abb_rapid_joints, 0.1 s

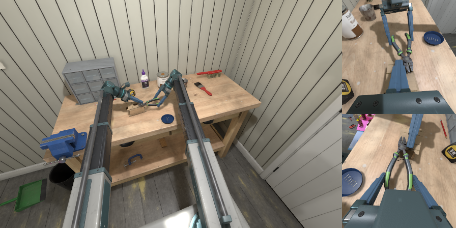R joints 13 209 227 40 -103 -106, 846 -195 931, -8 66 -74, 99 14 1, 75. L joints -5 192 218 49 -86 -86, 858 -86 952, 0 -75 -66, -100 -1 0, 0. Torso joints 619. Camera 39 -28 1576, 69 -24 -68, -33 -94 0
T_ROB_R: MoveAbsJ [12.6,208.9,226.7,40.1,-103.0,-106.1], vmax, fine, tool0;
T_ROB_R: g_MoveTo 74.7;
T_ROB_L: MoveAbsJ [-5.4,192.0,218.1,48.7,-85.6,-86.2], vmax, fine, tool0;
T_ROB_L: g_MoveTo 0.0;
Set_torso [619.5];

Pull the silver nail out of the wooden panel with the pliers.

T_ROB_R: MoveAbsJ [12.8,210.8,228.6,41.1,-103.8,-106.3], vmax, fine, tool0;
T_ROB_R: g_MoveTo 65.6;
T_ROB_L: MoveAbsJ [-5.6,192.6,218.7,47.6,-85.6,-86.0], vmax, fine, tool0;
